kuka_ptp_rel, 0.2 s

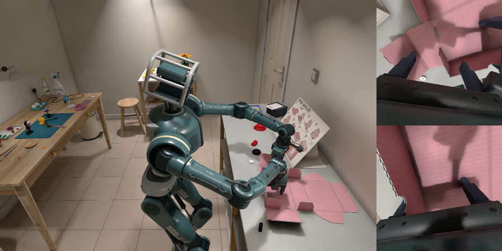R joints 72 19 -88 76 81 -72 -34, 511 -27 16, 1 21 -98, 100 0 1, 87. L joints 82 15 -84 65 82 -96 14, 544 94 106, -8 7 -99, -57 -82 -1, 91. Torso joints 379. Base. Camera 277 -982 935, -16 86 -49, 99 15 -5

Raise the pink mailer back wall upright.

R: GRIP(84.0)
L: PTP_REL {A1 0.16, A2 0.09, A3 -0.15, A4 -0.22, A5 -1.80, A6 2.29, A7 -13.80}
